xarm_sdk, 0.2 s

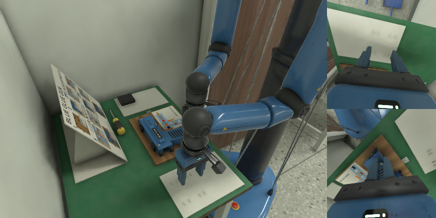R 337 25 843, 0 0 -100, 40 91 0, 16. L 446 215 863, 0 0 -100, 99 12 0, 56. Base. Camera 661 542 1432, -28 -73 -62, -93 37 -1
right.set_servo_cartesian([337.2, 24.6, 843.1, -179.9, 0.0, 156.2])
right.set_gripper_position(143)
left.set_servo_cartesian([445.7, 215.0, 863.2, -179.9, -0.1, 96.8])
left.set_gripper_position(507)
base.move(0.0, 0.0, 0.0)

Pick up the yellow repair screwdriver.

right.set_servo_cartesian([341.8, 19.6, 853.8, -179.9, 0.0, 155.2])
right.set_gripper_position(216)
left.set_servo_cartesian([445.8, 214.9, 863.2, -179.9, -0.1, 96.8])
base.move(-0.1, 0.0, 0.0)
